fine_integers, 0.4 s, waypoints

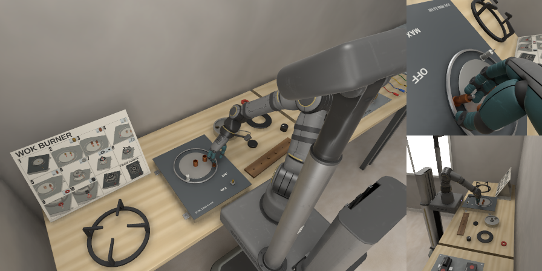R 376 53 85, 0 1 -100, 0 100 1, 22, tips 13 22 104, 20 58 105, 5 55 102. Base. Camera -193 494 938, 59 -39 -71, -55 -83 -1
37603,5264,8454,19,31383,175,2229,1262,2151,10405,2030,5789,10479,500,5491,10231,0,0,0

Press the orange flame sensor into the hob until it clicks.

37568,5089,8591,34,31396,72,2498,1279,2209,10405,2030,5789,10579,601,6007,10750,-2,-10,-3
